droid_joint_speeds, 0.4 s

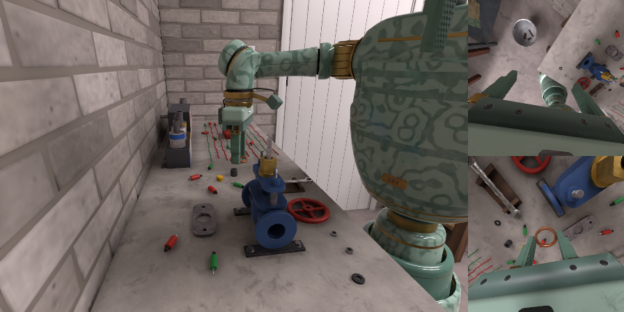R joints 96 43 -86 106 -130 112 69, 493 -193 129, 0 0 -100, 69 72 1, 42. L joints 133 39 -99 86 162 -131 95, 513 231 356, 0 0 -100, 0 -100 0, 110. Torso joints 270. Base. Camera 771 288 334, -45 -82 -35, -88 48 0

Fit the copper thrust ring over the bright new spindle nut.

[0.55, -0.18, -0.18, -0.10, 0.39, 0.11, -1.89, 0.71, 0.00, 0.00, 0.00, 0.00, 0.00, 0.00, 0.00, 0.00, 0.000, 0.000, 0.000, 0.000]
